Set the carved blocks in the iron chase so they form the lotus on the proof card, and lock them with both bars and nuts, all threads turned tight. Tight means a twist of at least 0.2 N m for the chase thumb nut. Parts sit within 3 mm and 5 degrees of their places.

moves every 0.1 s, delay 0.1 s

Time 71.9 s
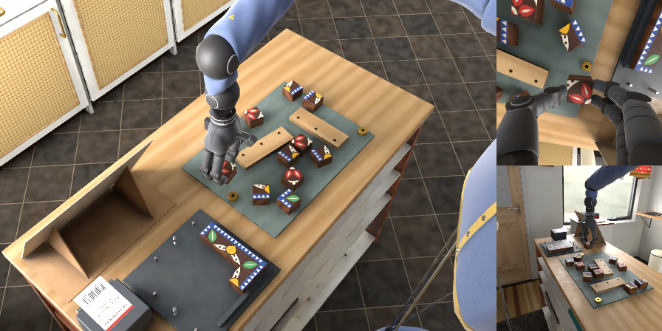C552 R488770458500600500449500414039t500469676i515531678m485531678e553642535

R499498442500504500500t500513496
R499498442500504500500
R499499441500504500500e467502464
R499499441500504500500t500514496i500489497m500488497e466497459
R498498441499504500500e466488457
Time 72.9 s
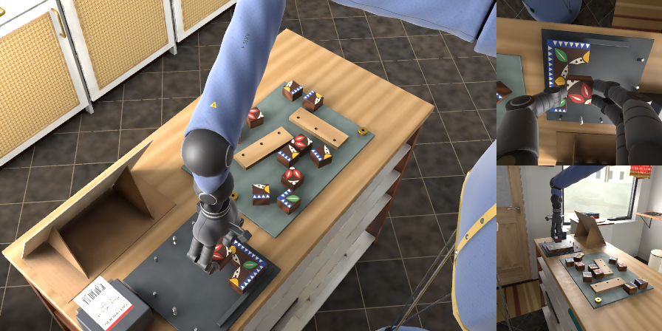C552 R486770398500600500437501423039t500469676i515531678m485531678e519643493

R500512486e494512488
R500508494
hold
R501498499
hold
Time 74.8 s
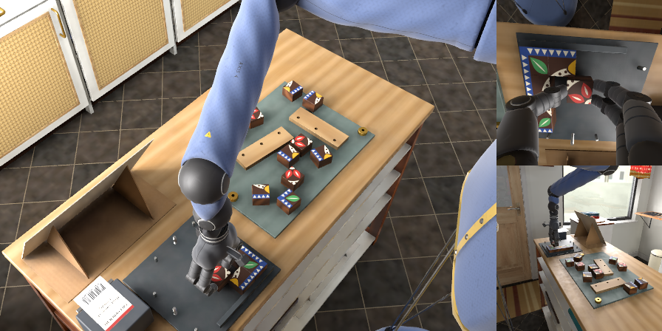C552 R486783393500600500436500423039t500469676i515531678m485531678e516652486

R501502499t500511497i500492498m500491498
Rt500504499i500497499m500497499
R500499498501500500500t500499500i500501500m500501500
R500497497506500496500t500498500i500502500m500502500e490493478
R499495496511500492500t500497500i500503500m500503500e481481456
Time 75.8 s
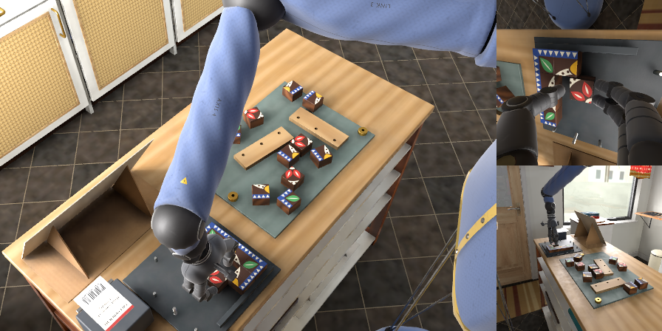C552 R486782392520595523439530427051t500463676i515536678m485536678e506643459

R510497508t500499500e499483487
R512498510501500499500
R511499509
R507497505
R506500503
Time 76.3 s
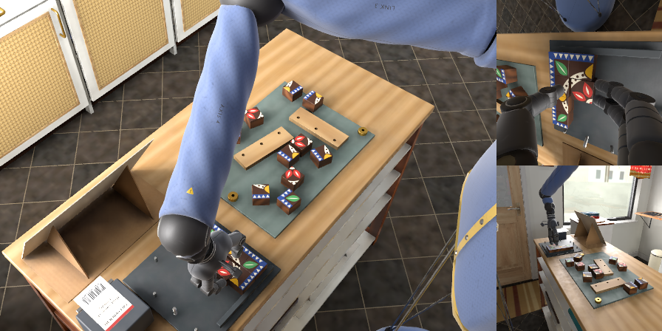C552 R491781397523593528440536429052t500462676i515537678m485537678e505635452

R504499501
R502499500
R501499500
hold
hold
R500493498498500502500m500499500
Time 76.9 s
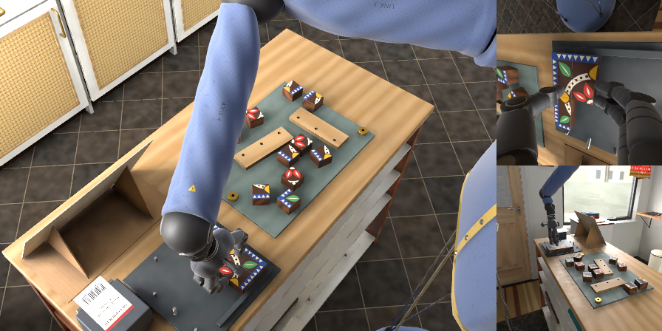C552 R492781398523593528440536429053t500462676i515538678m485538678e505635453

R500488497495500505500
R501485499489500509500
R502486502484500513500
R506486508483501514500
R511489514486502512500e527497567
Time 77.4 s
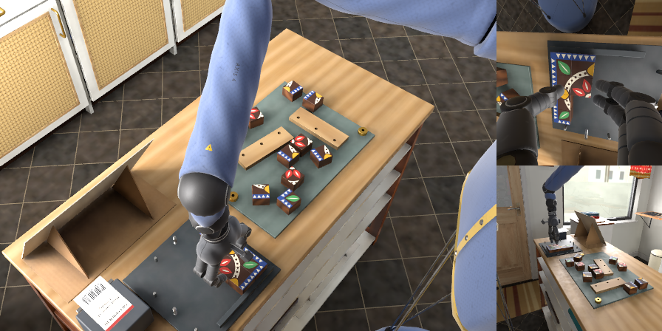C552 R492775398509599511436514424053t500462676i515537678m485537678e510630471

R520493525491503507500e527497558
R528497535496504503500e526498549
R533500543499505500500e529499551
R535499547500506500500e532500551
R537499549500507500500e536499552
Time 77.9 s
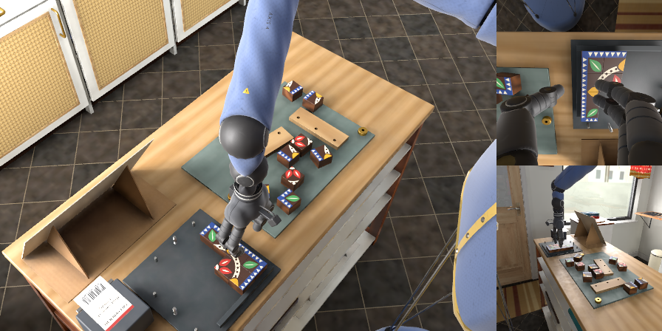C552 R504773415499600500430500428053t500462676i515537678m485537678e524628500

R537499549500507499500e538499549
R537499549500506499500e541499547
R537499548501506499500e544500547
R536499548501506499500e547500545
R536499549501506499500e551500544
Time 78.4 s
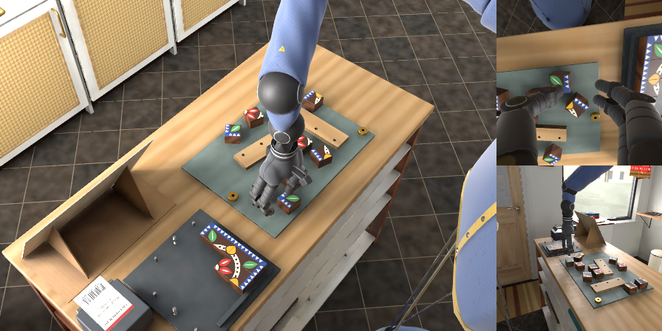C552 R522773440499600500423499436053t500462676i515537678m485537678e545627527

R537499548501506500500e556499544
R537499549501506500500e561499543
R537500548500506499500e565503539
R535499547500506499500e567503535
R533498543501506500500e564503529
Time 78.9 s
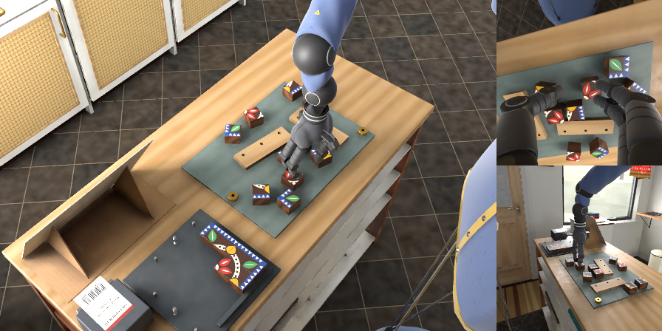C552 R542773467500600499416499446053t500462676i515537678m485537678e577627550

R529500537501505500500
R520506524501503499500e544516517
R510509513e526521510
R504508505501501500500e516519506
R501504501e512515504
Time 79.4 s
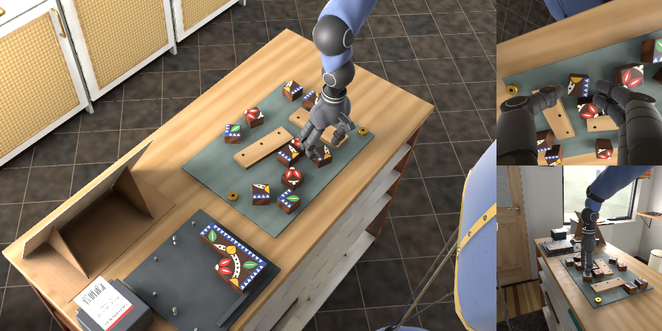C552 R555776484500600500412500452053t500462676i515537678m485537678e603633561

hold
hold
hold
hold
hold
hold
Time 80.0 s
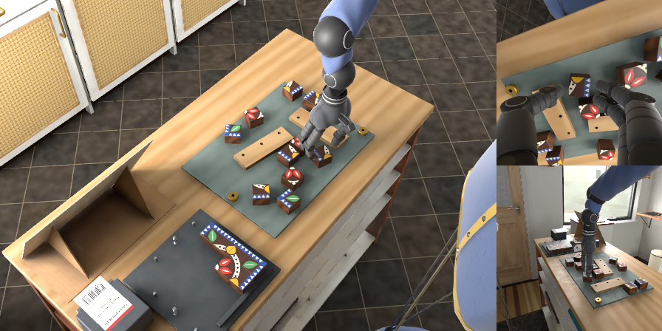C552 R555777485500600500412500452053t500462676i515537678m485537678e606636562

hold
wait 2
R500506498e505512502
R500514497e506523503
R500516497e509528503
R500513498e511525503
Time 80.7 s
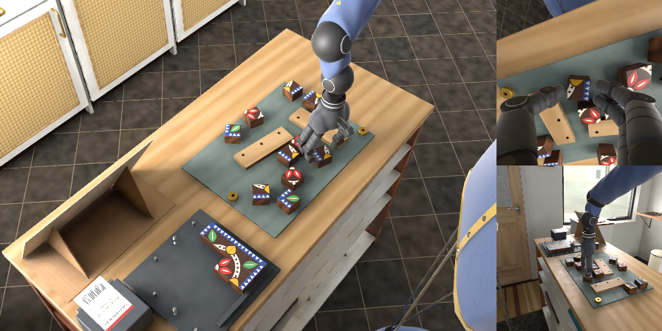C552 R555781484500600500412500452053t500462676i515537678m485537678e606641562

R501507499500500500500e509515502
hold
hold
Rt500504500i500496500m500496500
Ri500495500m500495500
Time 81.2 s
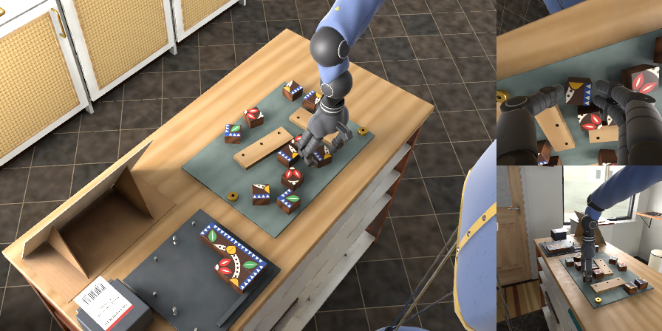C552 R555784484500600500412500452053t500462676i515537678m485537678e607647563

Rt500504500i500495500m500495500
Rt500504500i500495500m500496500
Ri500498500
Rt500513497i500491498m500490498
Rt500524492i500482495m500482495
Rt500526491i500480494m500480494
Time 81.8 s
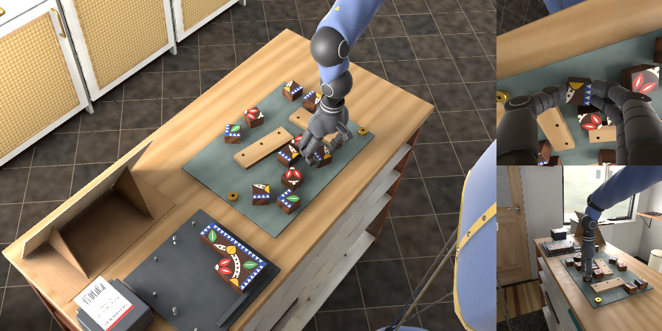C552 R555784484500600500412500452041t500467676i515531678m485531678e608647563

Rt500523492
Rt500519494i500484495m500483495
Rt500516495i500486496m500486496
Rt500515496i500487497m500487497
Rt500514496i500488497m500488497
R501497498t500513496i500489497m500489497
R501489499t500512497i500490498
R500479499
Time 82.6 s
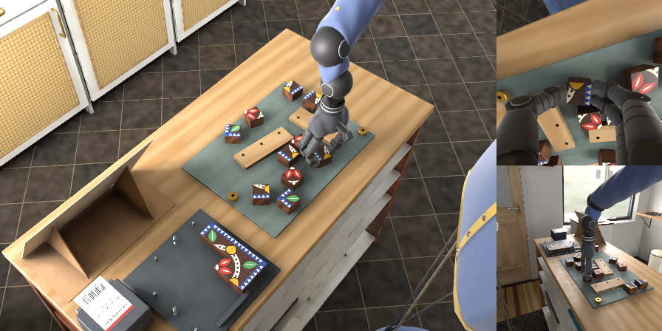C552 R555784484500600500412500452039t500469676i515530678m485530678e608647563

R499469497500499500500m500490498
R498465493500497500500t500511497
R492474484501492500500i500491498m500491498e485487496
R484486473501486499500t500510497e463490490
R475494461500480499500i500492498e447495483
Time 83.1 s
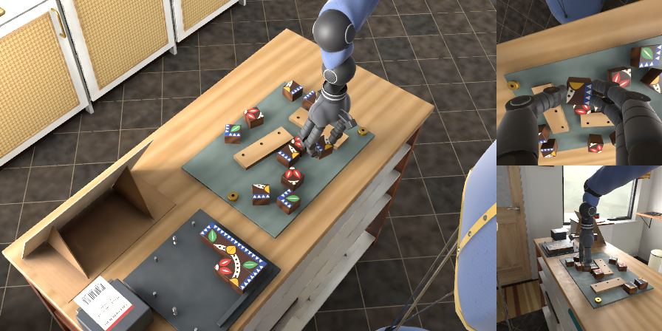C552 R552770480499600500417499445040t500468676i515530678m485530678e607641563

R471498453500476499500m500492498e438497477
R472500451500473500500e438503473
R470496450500472501500e439499469
R472499450500473500500e443503467
R470497450500474500500e445499464
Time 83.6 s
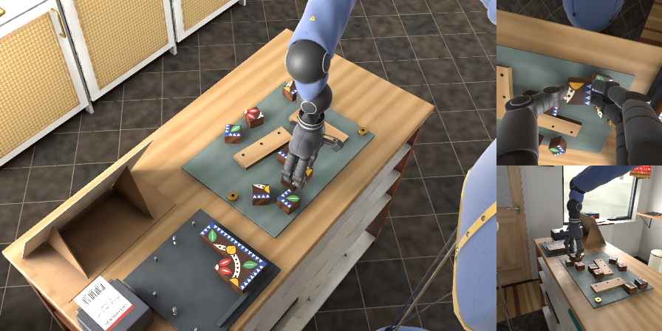C552 R537769455500600500451500413040t500468676i515530678m485530678e573639549

R472499450500474500500e449501462
R470498450499473501500e454499462
R470498449499472501500
R470498450500473501500
R472501450500473500500
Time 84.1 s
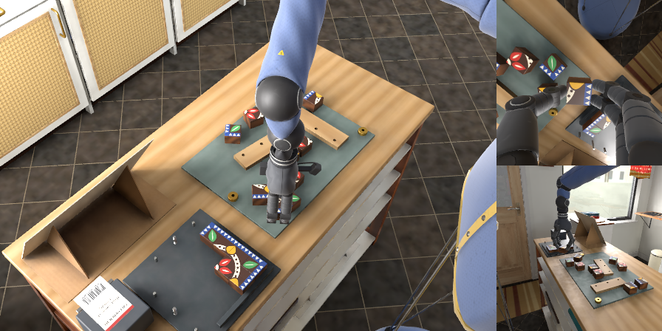C552 R522769432500600500494500400040t500468676i515530678m485530678e544638526

R470498450500473500500e464498456
R470498451500474501500e467497455
R470498450499474501500e470497454
R471498450499473500500
R471498451500473501500
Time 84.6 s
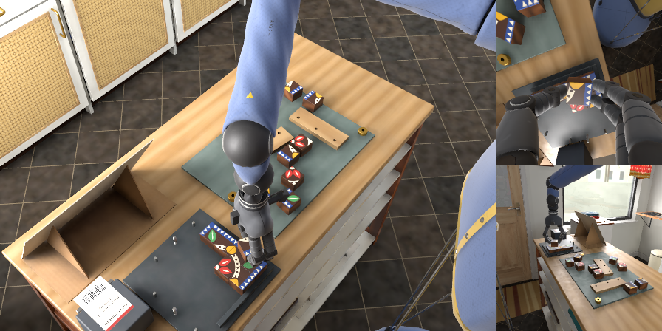C552 R504769402501600500548500412040t500468676i515530678m485530678e523637500

R475500456500476501500
R479500464500481501500
R486506476500487501500e490503478
R494512487499493501500e495507487
R499509495
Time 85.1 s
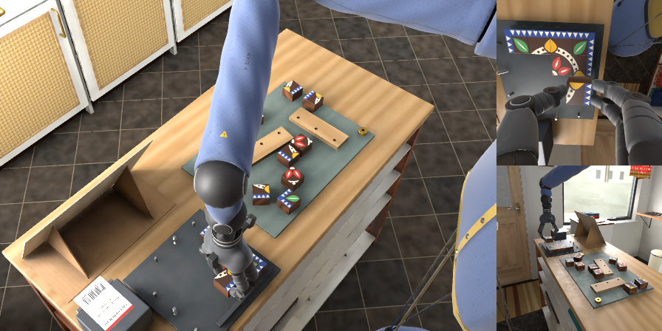C552 R492772384500600500576500435040t500468676i515530678m485530678e513637479

R500502498
R500498499500500500500
hold
hold
hold
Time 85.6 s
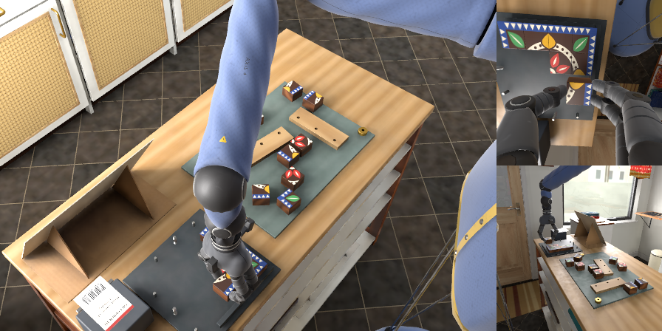C552 R492773383500600500576500436040t500468676i515530678m485530678e512638477

hold
hold
R501499500
hold
hold
R501499498
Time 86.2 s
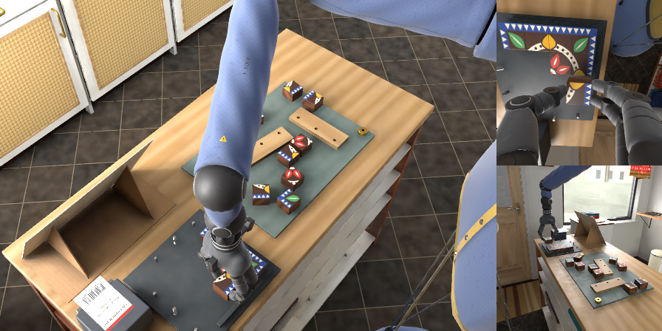C552 R492773384500600500576500435040t500468676i515530678m485530678e512638478

hold
hold
R501499499
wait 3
R501506498
R502512497
R502517498
R500517499
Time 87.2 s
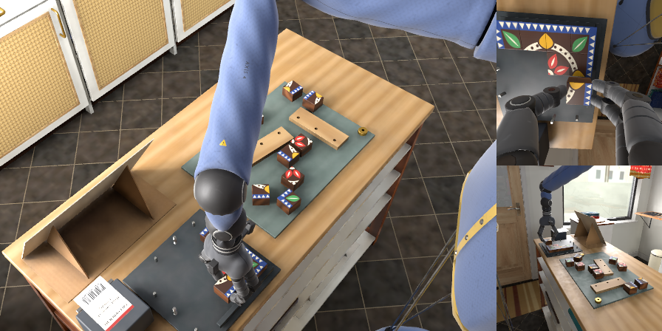C552 R493776383500600500576499435040t500468676i515530678m485530678e512641477

R500515499
R501511499
R502505499
R503501499
R504500499
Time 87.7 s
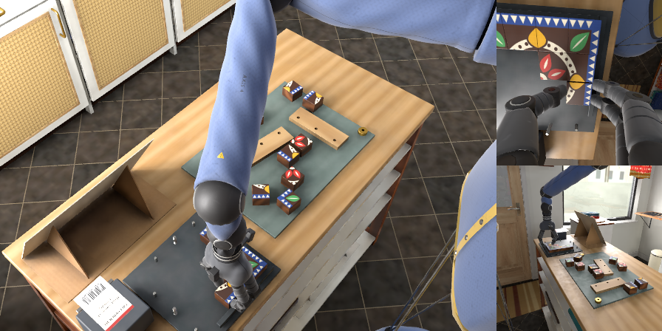C552 R493784383500600500576499435040t500468676i515530678m485530678e512646476

R504500499
hold
Rt500508498i500494498m500493498
Rt500503500i500498500m500498500
Rt500499500i500501500m500501500
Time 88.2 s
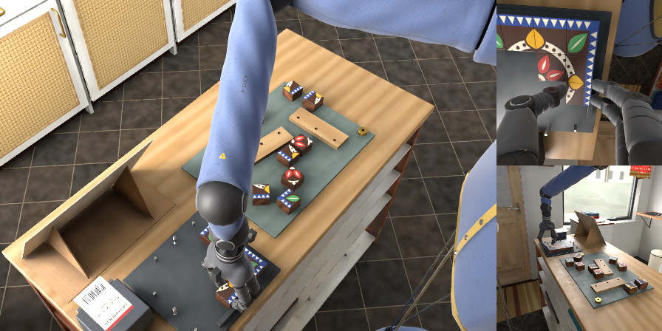C552 R494784383500600500576500435040t500468676i515530678m485530678e512646476

Rt500498500i500503500m500503500
Rt500497500i500504500m500504500
Rt500497500i500505500m500505500
R501499499t500496500i500504500m500505500
Rt500498500i500503500m500503500
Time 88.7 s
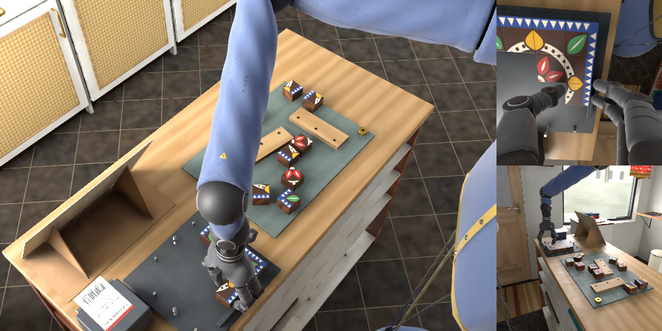C552 R494784383500600500576500435048t500464677i515534678m485534678e512647477

hold
hold
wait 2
R500489499
R499479500500499500500
R502473505500496500500e503477506
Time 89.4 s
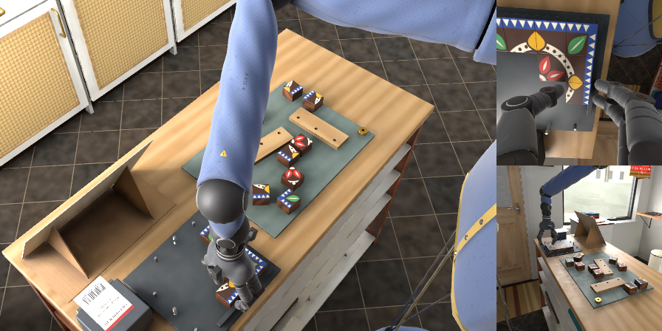C552 R494781383500600500576500436053t500462677i515537678m485537678e512646477

R507476512501492500500e506477513
R514485525501486500500e511483525
R521495538500479500500e517490535
R522497547500475500500e522487544
R526501552500473499500e525490544
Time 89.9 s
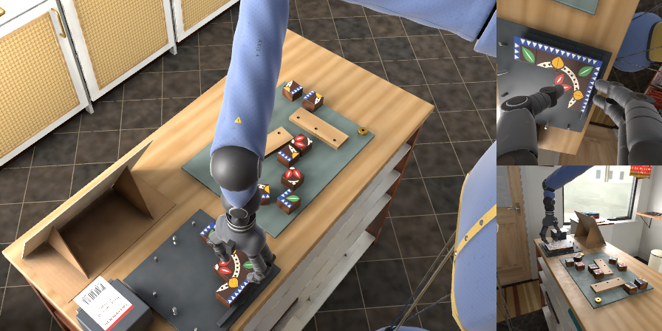C552 R500773397499600500590500457053t500462677i515537678m485537678e517635487

R527499552500472500500e528488544
R527498551501472500500e530489544
R527499551501472499500e532490543
R526499552501472499500e535488544
R526499551500472500500e539490544
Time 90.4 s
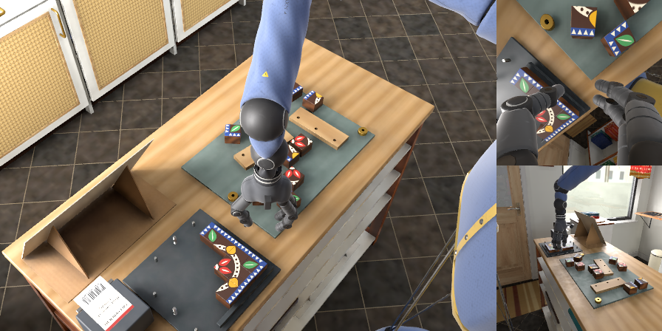C552 R513773423500600500600500504053t500462677i515537678m485537678e532628511

R526499552500471500500
R527499552501471500500
R527499551501472499500e545493538
R524499547501475499500e545493535
R521499541501477500500
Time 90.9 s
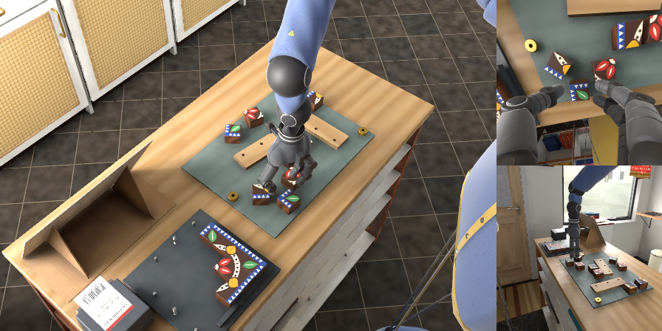C552 R528773454500600499581500558053t500462677i515537678m485537678e555623534

R515504527501484500500e534510526
R508509515501492499500e523524519
R503509506501497499500e513523512
R502504502e510518508
R501500499500499500500e507509505
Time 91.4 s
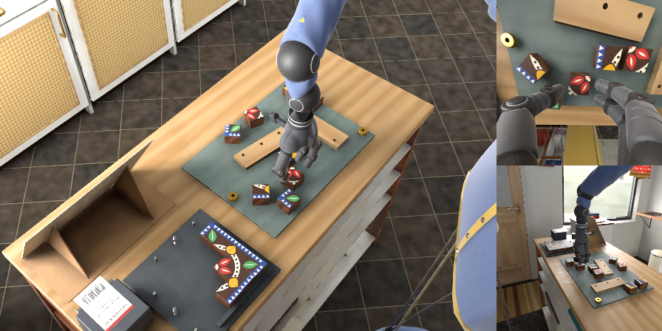C552 R534777466500600500568500573053t500462677i515537678m485537678e570629546

hold
hold
hold
R501507499e505516504
R502515499500499501500e509530507
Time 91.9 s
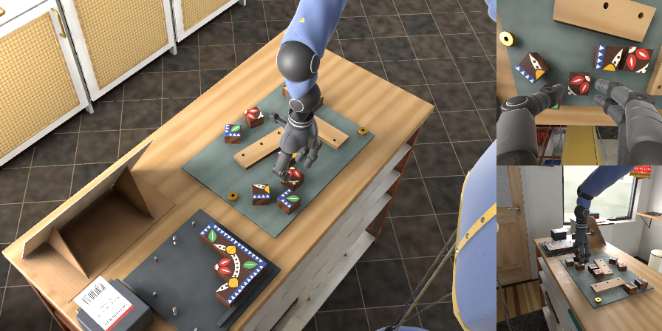C552 R534777465501600500567500574053t500462677i515537678m485537678e571631547

R502517499e512535509
R501514499
R501507499
Re506512504
Re507509505
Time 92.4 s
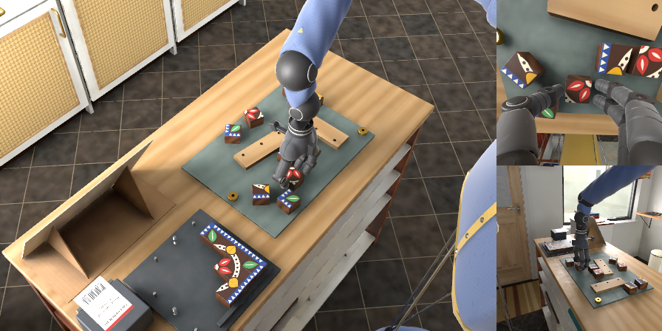C552 R534784466500600499567500575053t500462677i515537678m485537678e574643549

Rt500505500i500496500m500495500
Ri500495500
Rt500505500i500495500m500494500
Rt500501500i500499500m500499500
Rt500509498i500494499m500494499
Rt500518494i500487496m500486496
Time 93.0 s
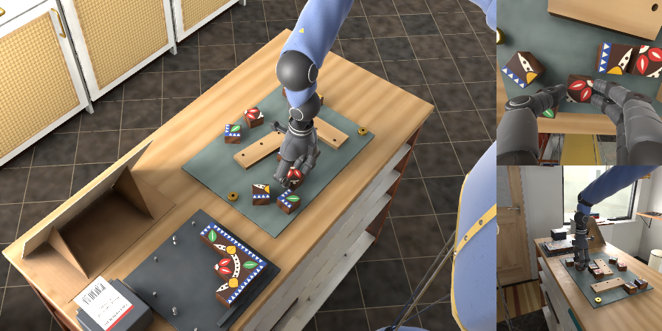C552 R534784466500600499567501575043t500466677i515533678m485532678e575645550

Rt500525491i500481494m500480494
Rt500520493i500483495m500483495
Rt500519494i500484496
Rt500518495i500485497m500485496
Rt500517495i500486497
Rt500516495m500486496
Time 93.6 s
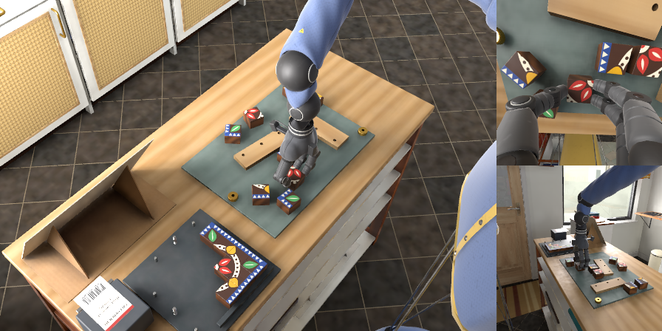C552 R534784466500600499567501575039t500469676i515531678m485531678e575645550

Rt500515496i500488497m500487497
R500494499t500513496i500489497m500488497
R501485499m500489497
R501475498
R499466497501502500500t500512496i500490497
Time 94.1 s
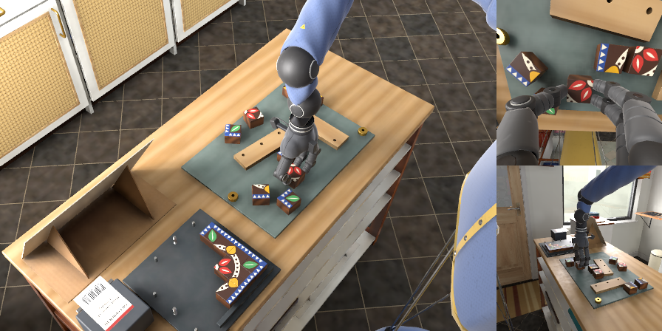C552 R534782466500600499567501575039t500469676i515531678m485531678e576643550

R495468493501508500500t500512497
R490480486500516499500e488487493
R483490479500525499500t500514496i500489497
R478496474500533499500
R477499472500537500500
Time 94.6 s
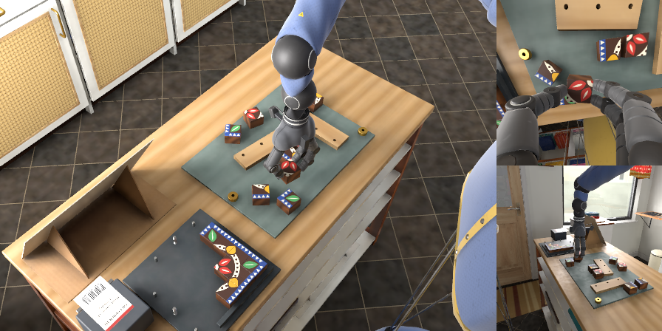C552 R529769459500600500585500552039t500469676i515531678m485530678e571636547

R476498470500539501500e470505479
R477498470500539501500e471503479
R477498470500539500500
R476498470499539500500
R476499470499539500500
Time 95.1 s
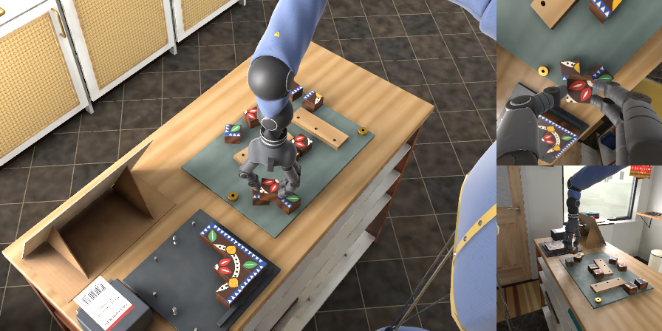C552 R516769444500600500598500482039t500469676i515531678m485530678e554638535

R475499470500539501500
R475499470500538501500e476508477
R477499470500539500500
R476498470500539501500
R477499470500538501500e477505475
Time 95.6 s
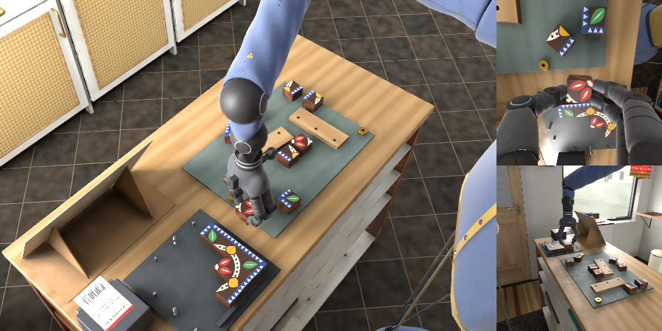C552 R502770428500600500561500421039t500469676i515531678m485530678e540643522

R476498471500538500500
R476498471500539500500
R476499470500539501500e479497472
R476498470500539501500e479495471
R476497470499539501500
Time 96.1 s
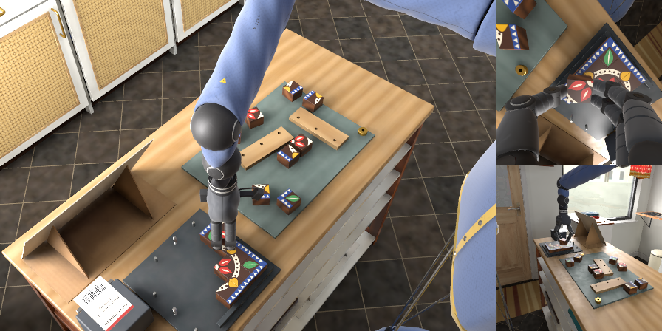C552 R488770413500600500493500400039t500469676i515531678m485530678e527645507

R478499472499537500500
R480500476500532500500e483491473
R485504481500524501500e487490477
R491509488500514501500
R498512495500507500500
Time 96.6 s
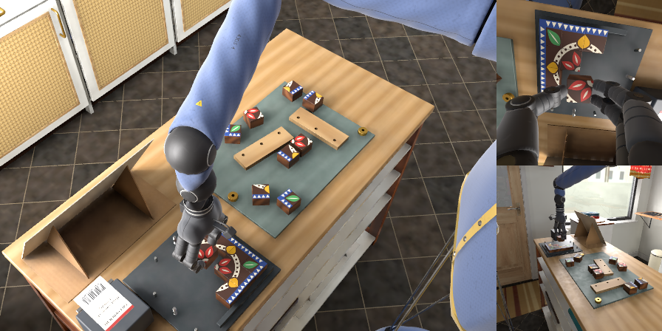C552 R478771401500600500440500420039t500469676i515531678m485530678e519644492

hold
R501500499500500501500
hold
hold
hold
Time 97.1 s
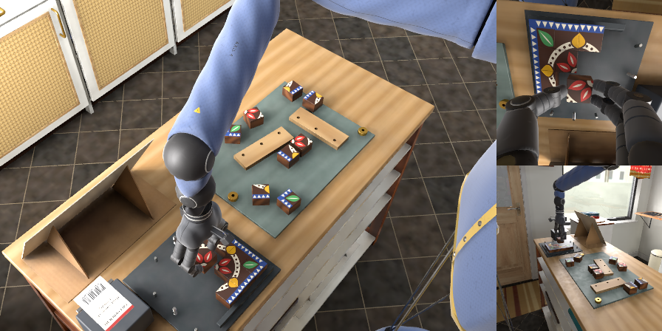C552 R477774400500600500437500423039t500469676i515531678m485530678e518647491

hold
R501498498
hold
R501499498500501500500
hold
R500499499
hold
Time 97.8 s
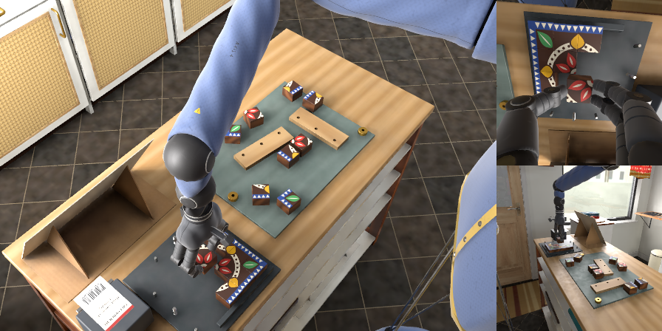C552 R477774400500600500436500423039t500469676i515531678m485530678e518647491

hold
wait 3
R500505499500499500500
R499512500
R499517500
R500518500
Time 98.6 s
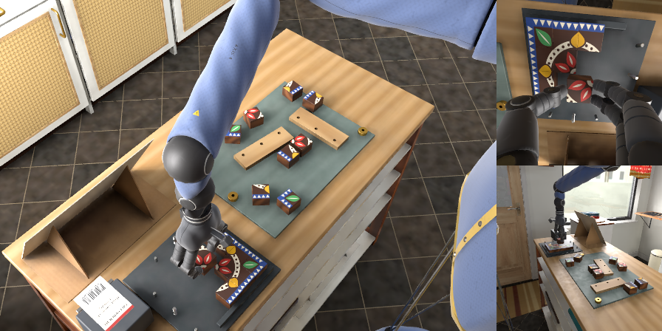C552 R477776400500600500437500423039t500469676i515531678m485530678e518649491

R500515499
R501511499
R501505499
R501502499t500510497i500492498m500492498
R500499498t500504499i500497499m500497499
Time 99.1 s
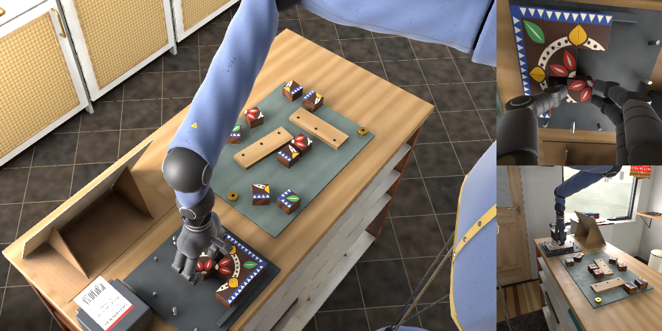C552 R477784400500600500437500422039t500469676i515531678m485530678e518655490

R500499498501500499500t500499500i500501500m500501500
R499498497506500496500t500498500i500502500m500502500e489493478
R499496497510500492500t500497500i500503500m500503500e479480456
R499494495513500490500t500496500i500504500m500504500
R499493496514500489500t500496500i500504500m500504500
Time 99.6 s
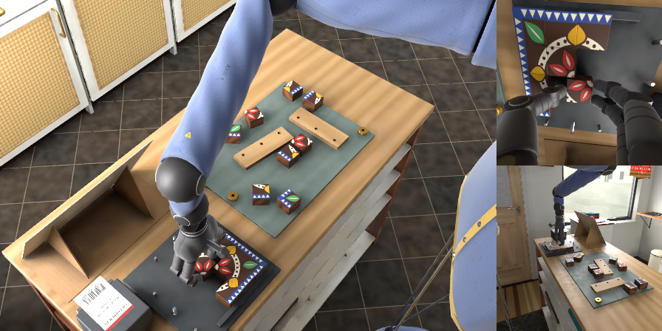C552 R477784400506600507437509423045t500466676i515533678m485533678e513651481

R502496498513500489500i500502500
R503494501512500490500
R508496505509500494500t500499500e489457450
R512498508e494454470
R513496510
